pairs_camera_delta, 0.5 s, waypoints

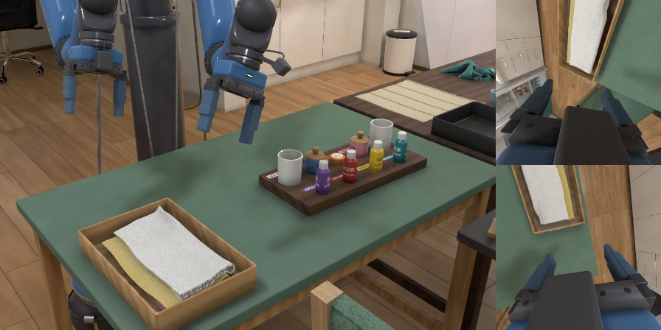R -312 -114 1164, -5 100 8, -78 1 -62, 94. L -40 -62 1052, -24 97 0, 72 18 68, 94. Base. Camera 1458, -1 -89 -46

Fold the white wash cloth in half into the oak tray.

R: position x=-74 y=-6 z=+18 rotation rx=-6.1 ry=+0.2 rz=-1.9 | L: position x=-5 y=-18 z=+34 rotation rx=-2.6 ry=+0.1 rz=+0.5 | base forward=+0 left=+0 turn_left=-0.1
